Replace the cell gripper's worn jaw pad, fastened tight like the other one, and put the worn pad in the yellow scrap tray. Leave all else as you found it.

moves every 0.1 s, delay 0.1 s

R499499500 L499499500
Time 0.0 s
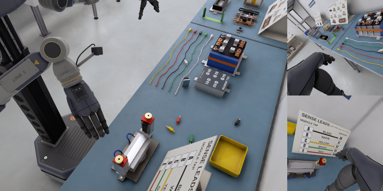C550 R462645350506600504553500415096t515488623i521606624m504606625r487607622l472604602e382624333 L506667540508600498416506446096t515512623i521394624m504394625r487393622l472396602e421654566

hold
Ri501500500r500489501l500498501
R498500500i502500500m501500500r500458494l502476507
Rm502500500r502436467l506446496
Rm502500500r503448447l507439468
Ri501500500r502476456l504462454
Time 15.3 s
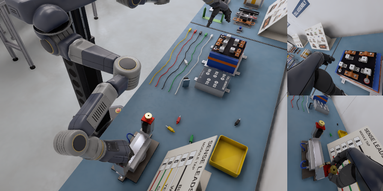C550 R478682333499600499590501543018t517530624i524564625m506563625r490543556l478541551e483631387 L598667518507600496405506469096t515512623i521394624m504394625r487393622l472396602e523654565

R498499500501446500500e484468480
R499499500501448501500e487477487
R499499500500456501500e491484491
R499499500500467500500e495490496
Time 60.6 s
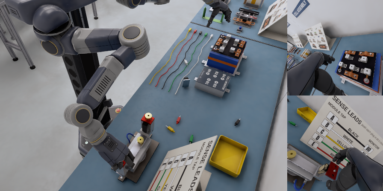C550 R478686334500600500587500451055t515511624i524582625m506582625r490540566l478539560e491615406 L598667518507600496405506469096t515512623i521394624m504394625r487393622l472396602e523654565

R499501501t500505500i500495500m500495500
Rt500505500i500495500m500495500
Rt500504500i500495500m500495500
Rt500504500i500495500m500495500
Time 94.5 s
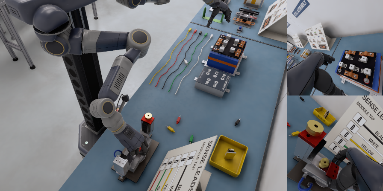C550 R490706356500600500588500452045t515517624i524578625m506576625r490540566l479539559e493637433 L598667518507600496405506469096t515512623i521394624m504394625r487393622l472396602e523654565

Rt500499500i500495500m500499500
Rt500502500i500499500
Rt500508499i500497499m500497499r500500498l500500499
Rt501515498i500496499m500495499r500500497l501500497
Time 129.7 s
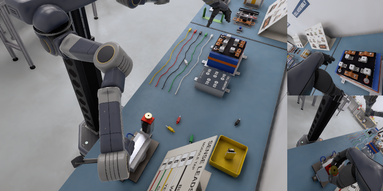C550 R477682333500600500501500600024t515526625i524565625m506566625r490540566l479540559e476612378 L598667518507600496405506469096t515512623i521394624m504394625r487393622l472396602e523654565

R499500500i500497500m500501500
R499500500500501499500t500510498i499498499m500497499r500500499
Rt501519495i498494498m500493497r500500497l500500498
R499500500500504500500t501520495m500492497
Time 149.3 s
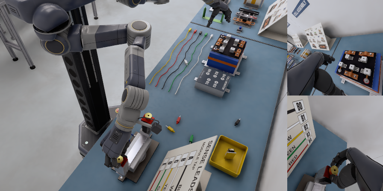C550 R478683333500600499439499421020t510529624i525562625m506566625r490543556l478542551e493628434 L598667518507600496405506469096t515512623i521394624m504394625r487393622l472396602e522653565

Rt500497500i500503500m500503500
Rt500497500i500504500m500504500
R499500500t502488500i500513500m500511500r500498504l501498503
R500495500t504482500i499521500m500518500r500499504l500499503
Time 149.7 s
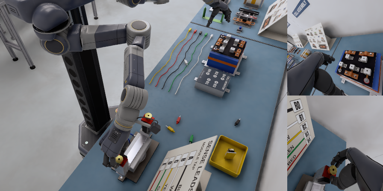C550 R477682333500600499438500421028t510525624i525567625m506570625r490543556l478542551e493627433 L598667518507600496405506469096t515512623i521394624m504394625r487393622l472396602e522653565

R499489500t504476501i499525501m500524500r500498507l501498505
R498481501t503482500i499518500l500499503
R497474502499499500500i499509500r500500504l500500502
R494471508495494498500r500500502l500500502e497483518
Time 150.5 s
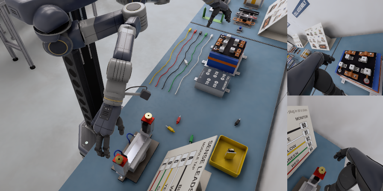C550 R474664341509598482458487410080t515499624i524595625m506595625r490541565l478540558e490618448 L598667518507600496405506469096t515512623i521394624m504394625r487393622l472396602e523654565

R479482526483482495500e481514539
R484486517486486497500l500499501e486526525
R490492510491490498500e493526513
R496496505496494499500
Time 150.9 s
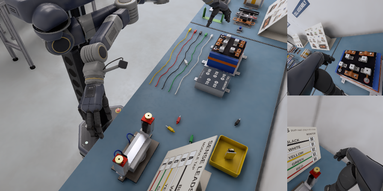C550 R466656351522590463479467408081t514499624i524595626m506595625r490541566l479539560e481621467 L597667518507600496405506469096t515512623i521394624m504394625r487393622l472396602e523653565

R498498502
hold
hold
R498500499
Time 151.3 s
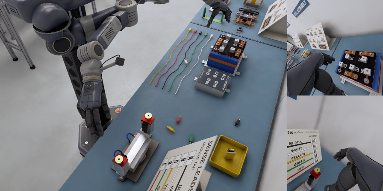C550 R466655352524589462482465408081t514499624i524595626m506595625r490541566l478539560e480625468 L598667518507600496405506469096t515512623i521394624m504394625r487393622l472396602e523653565

hold
hold
hold
hold
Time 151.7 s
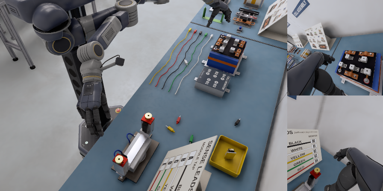C550 R466655351524589462482465408081t514499624i524595626m506595625r490541566l478539560e481625468 L598667518507600496405506469096t515512623i521394624m504394625r487393622l472396602e522653565

hold
hold
hold
hold
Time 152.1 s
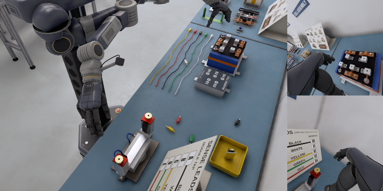C550 R466655351524589462482465408081t514499624i524595626m506595625r490541566l478539560e481625468 L598667518507600496405506469096t515512623i521394624m504394625r487393622l472396602e522653565

hold
hold
hold
hold
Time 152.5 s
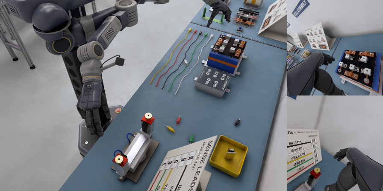C550 R466655351524589462482465408081t514499624i524595626m506595625r490541566l478539560e481625468 L598667518507600496405506469096t515512623i521394624m504394625r487393622l472396602e522653565

done
